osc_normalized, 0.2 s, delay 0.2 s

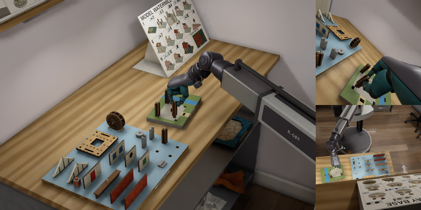R 641 -433 946, 6 0 -100, 99 -15 6, 0, tips 16 38 121, 16 64 122, 7 32 71, -8 28 65, -17 31 57. Base. Camera 336 1048 1954, 20 -80 -56, -97 -24 -2

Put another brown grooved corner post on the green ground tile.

[-0.007, 0.005, -0.006, 0.007, 0.001, 0.000, 1.00, 0.000, 0.000, 0.000, 0.000, 0.000, 0.000, 0.000, 0.000, 0.000, 0.000, 0.000, 0.000, 0.000, 0.000, 0.000, 0.000, 0.000, 0.000]
